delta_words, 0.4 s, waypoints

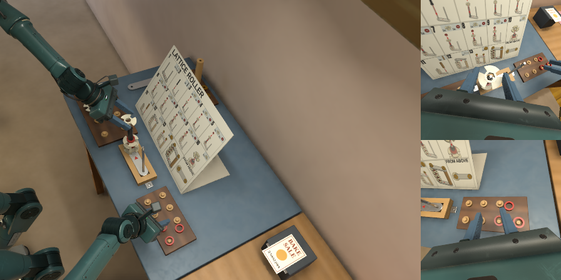R -8 1055 461, 50 70 51, 72 0 -70, 39. L -136 942 735, 71 71 -2, -3 1 -100, 51. Base. Camera 1131, 11 81 58, 99 -13 0

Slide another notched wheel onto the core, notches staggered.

R right 8 down 2 near 11 cw 1 L right 4 down 3 near 3 ccw 2 close 10
